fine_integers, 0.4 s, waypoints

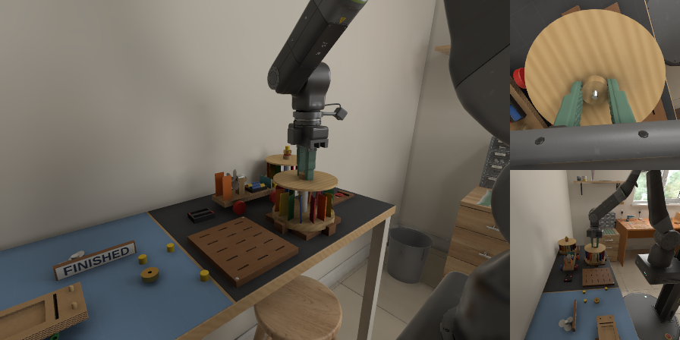R 491 -143 932, -1 -1 -100, -95 33 0, 27. Base. Camera 93 339 1117, 75 -60 -28, -63 -78 0
49136,-14310,93248,18151,-25460,97,2704,0,0,0

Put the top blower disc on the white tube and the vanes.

49181,-14240,92121,18153,-25465,104,67,-9,-6,0
